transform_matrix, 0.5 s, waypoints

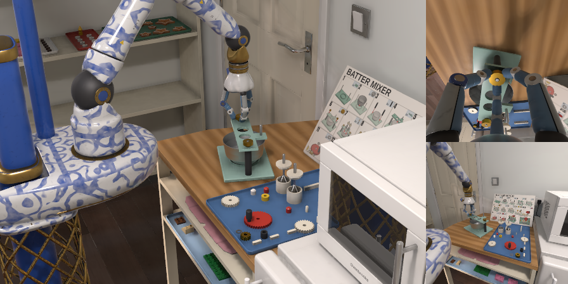R 519 58 924, 0 -1 -100, 79 -62 1, 23, tips 0 -19 146, 18 9 146, -17 10 146. Base. Camera -266 -1564 1753, 35 82 -45, 91 -41 -4
matrix: 0.617 0.787 0.001 0.519 0.787 -0.617 -0.012 0.058 -0.009 0.008 -1.000 0.924; gripper: 0.023; thumb: 0.000 -0.019 0.146; index: 0.018 0.009 0.146; middle: -0.017 0.010 0.146
base: 0.000 0.000 0.000

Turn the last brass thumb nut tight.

matrix: 0.979 -0.202 0.003 0.519 -0.202 -0.979 -0.015 0.056 0.006 0.014 -1.000 0.925; gripper: 0.008; thumb: 0.000 -0.008 0.141; index: 0.000 0.002 0.137; middle: -0.002 0.001 0.138
